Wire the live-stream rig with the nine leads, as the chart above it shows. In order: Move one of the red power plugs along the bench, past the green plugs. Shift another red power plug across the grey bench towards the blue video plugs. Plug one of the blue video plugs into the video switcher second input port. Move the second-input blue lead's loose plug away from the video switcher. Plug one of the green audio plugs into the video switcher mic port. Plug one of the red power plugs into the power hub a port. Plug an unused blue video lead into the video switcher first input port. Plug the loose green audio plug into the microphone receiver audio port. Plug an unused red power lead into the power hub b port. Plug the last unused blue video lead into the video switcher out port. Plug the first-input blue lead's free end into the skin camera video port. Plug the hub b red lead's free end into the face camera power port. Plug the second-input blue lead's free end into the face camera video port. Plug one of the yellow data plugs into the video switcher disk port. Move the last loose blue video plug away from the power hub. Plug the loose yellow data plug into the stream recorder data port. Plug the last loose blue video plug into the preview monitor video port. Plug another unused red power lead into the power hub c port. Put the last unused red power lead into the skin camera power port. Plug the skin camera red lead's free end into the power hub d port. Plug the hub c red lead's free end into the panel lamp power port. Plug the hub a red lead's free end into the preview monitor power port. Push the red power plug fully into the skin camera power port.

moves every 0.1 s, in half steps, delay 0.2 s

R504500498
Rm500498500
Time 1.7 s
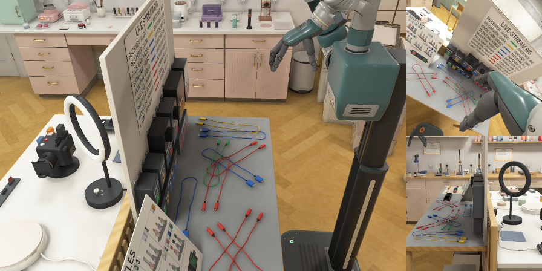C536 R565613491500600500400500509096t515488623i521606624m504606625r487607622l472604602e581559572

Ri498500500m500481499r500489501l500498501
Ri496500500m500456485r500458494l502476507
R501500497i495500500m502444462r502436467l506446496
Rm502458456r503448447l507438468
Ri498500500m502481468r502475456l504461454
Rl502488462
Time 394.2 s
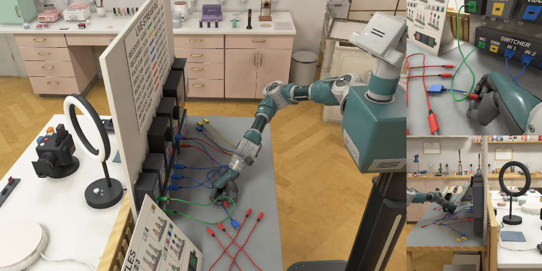C536 R514742476508585448401500483009t517530607i518564608m506544574r490540566l479539560e574684577

R501498497r500499500
R504492498
R510490498
R515494500
R518498501r500501500
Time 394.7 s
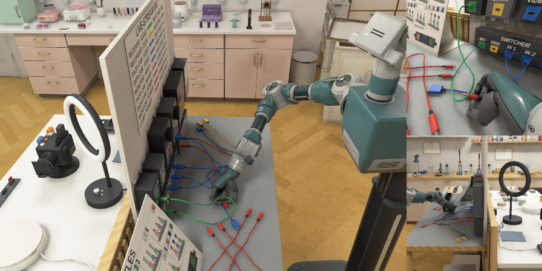C536 R514741476509585448401500483009t517530607i518564608m506544574r490540566l479539559e574684577

R520500500
R515506500
R508512499
hold
Rl500500501
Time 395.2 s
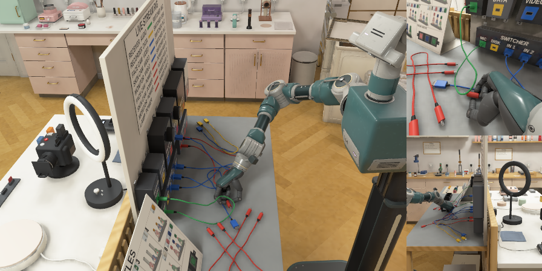C536 R518742477509585448401500483009t517530607i518564608m506544574r490540566l479539559e576684579

hold
Rt500500499
R502502499497500499500t500503499i500497500
R501500497492494497500t500505499i501495500
R501498497488490496500t500504500
R501498497490492498500t500503500i501495500
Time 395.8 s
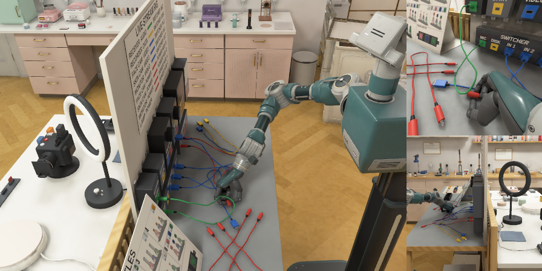C536 R518742477509584447401500483008t517531606i518564608m506544574r490540566l479539560e576684579

R501500497i500495500
Ri500499500
Rt501509495i502490494m500500498r500500499l500500499
Rt503520488i505480486m500500497r500500497l500500497
Rt504527481i506474480m500500497l501500497
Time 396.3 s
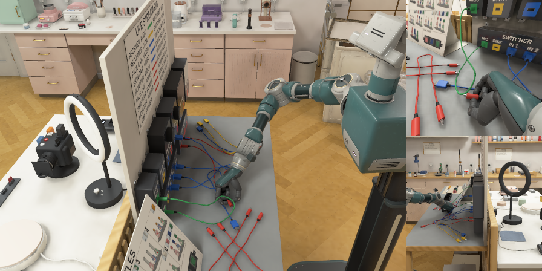C536 R518741477513581443402500479002t517534606i518559608m506544574r490540566l479539560e576682580

Rm500500497r500500497
Rt503523485i505478484m500500497r500500497l501501498
R503498497t503522486i505478485m500500497l500500498
R502496499t503524483i506476482m500500497r500500497l500500498
R504494509m500500497r500500497l500500498
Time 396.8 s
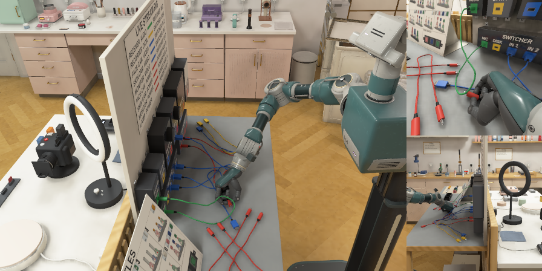C536 R518741477513581443402500479000t518536606i518557608m506544569r490540562l479540556e576682580

R504492524t502521486i505479485m500500497l500501498
R505490539t502517489i504482488m500500497r500501497l500501498
R505486548t501513492i503485491m500500497l500501498
R506474534m500500497r499501498l500501498
R504462514m500501498e504466516
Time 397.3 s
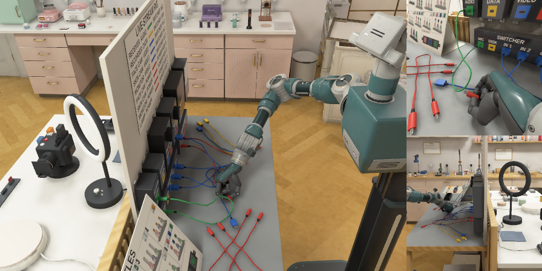C536 R519740483513581443402500479000t518536606i518557608m506544565r491541558l479540553e578679583

R503472501
Rt501514492r500502499l500501499
hold
hold
R497474499501502502500
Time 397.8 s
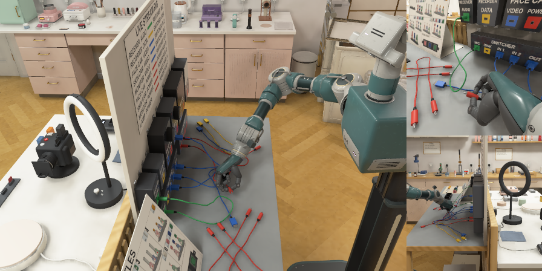C536 R519734487513581443402500479000t518536607i519557609m506545562r490542556l478542551e580673587

R493448503501508502500
R480434510500518504500
R469434519500530506500
R462434522502536506500
R462436522502538506500
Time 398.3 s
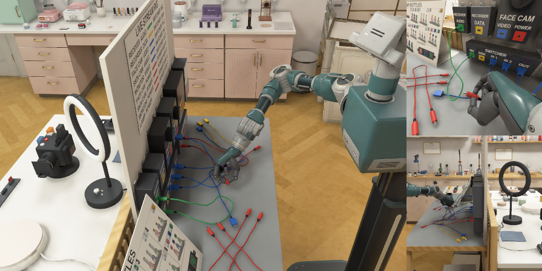C536 R515724489506581442401498488000t518536607i519557609m506545562r490543556l478542550e581671588

R459438521503538507500
R459438521503538507500
R459438521504538505500
R462438522504538505500
R465444519505538507500t502515491i503484490e470490484
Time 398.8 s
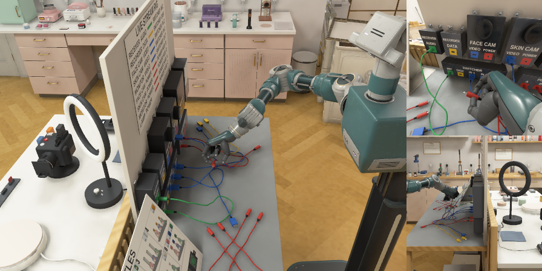C536 R504709495484582445402494519000t518536607i519557609m506545562r490543556l478542550e580670588

R468452518505538507500e465490478
R477464512506538504500t502517490i503483489
R486476508506538504500
R494488502506538504500
R497494499506538504500t502520488i504481487
